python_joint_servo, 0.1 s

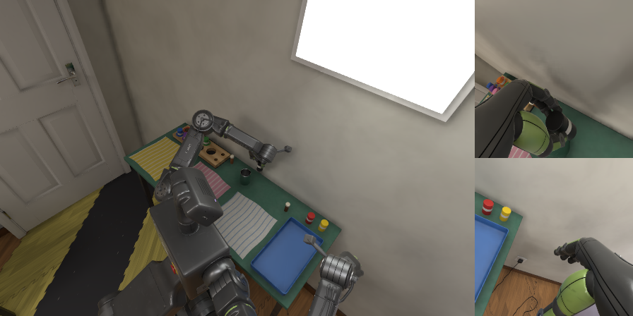R joints 31 119 2 118 114 -73 27, 339 -373 254, 0 0 -100, 100 0 0, 96, tips 15 -12 123, 21 106 124, 4 106 125, -13 107 122, -28 104 102. L joints 129 26 -119 99 -89 101 -46, 497 195 150, 10 3 -99, -32 -95 -6, 25, tips 15 -26 124, 24 -66 126, 6 -65 125, -10 -43 56, -22 -42 51. Torso joints 236. Base. Camera -120 -431 1076, 42 55 -72, 83 -56 5
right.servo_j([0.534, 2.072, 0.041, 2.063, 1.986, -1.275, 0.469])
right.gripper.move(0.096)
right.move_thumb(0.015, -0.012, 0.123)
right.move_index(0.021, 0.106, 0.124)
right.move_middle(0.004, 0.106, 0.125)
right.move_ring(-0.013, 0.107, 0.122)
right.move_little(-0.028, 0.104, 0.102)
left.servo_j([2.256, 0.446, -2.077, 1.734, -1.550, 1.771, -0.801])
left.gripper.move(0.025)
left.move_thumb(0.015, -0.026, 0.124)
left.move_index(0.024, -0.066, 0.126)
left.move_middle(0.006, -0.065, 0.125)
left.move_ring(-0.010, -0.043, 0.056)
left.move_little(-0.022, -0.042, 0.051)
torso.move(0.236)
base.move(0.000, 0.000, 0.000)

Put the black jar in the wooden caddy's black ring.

right.servo_j([0.536, 2.071, 0.039, 2.065, 1.985, -1.274, 0.470])
left.servo_j([2.316, 0.589, -2.112, 1.879, -1.579, 1.770, -0.810])
left.gripper.move(0.011)
left.move_thumb(0.017, -0.042, 0.120)
left.move_index(0.023, -0.059, 0.124)
left.move_middle(0.006, -0.057, 0.123)
left.move_ring(-0.010, -0.042, 0.056)
